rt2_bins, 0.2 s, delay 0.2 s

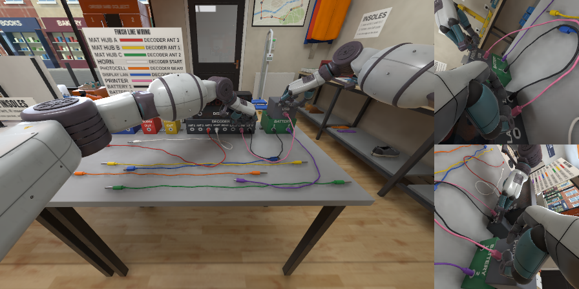R 952 -351 168, 44 -1 -90, 10 99 5, 7, tips 24 38 133, 26 78 135, 9 54 93. L 949 -133 77, 45 -3 -89, -10 99 -9, 6, tips 24 -39 133, 27 -78 135, 9 -54 93. Base. Head 0 33. Camera 268 0 397, 84 0 -55, 0 -100 0

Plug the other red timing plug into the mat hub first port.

0 128 128 128 129 127 127 242 128 128 128 128 128 128 128 128 128 128 128 128 128 127 128 241 128 128 128 128 128 128 128 128 128 128 128 128 128 128
